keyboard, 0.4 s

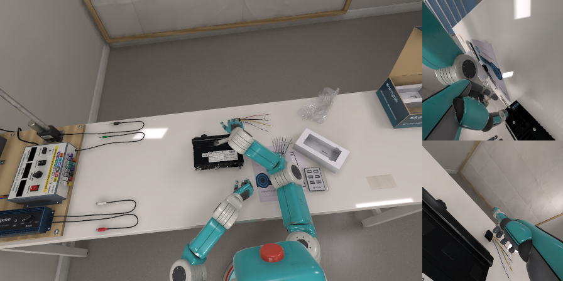R 18 726 431, -11 98 16, -2 -16 99, 0, tips 42 63 53, 15 53 69, 3 55 73, -9 52 70, -21 45 60. L 48 762 258, -16 52 84, -99 -10 -12, 10, tips 9 -17 82, 10 -45 83, 4 -29 49, -6 -27 44, -14 -25 40. Camera 808, -6 87 49, 100 7 0

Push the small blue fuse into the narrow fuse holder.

R> f8 s1 L> f7 w7 e1 x5 thumb 0 -5 0 index 0 4 0
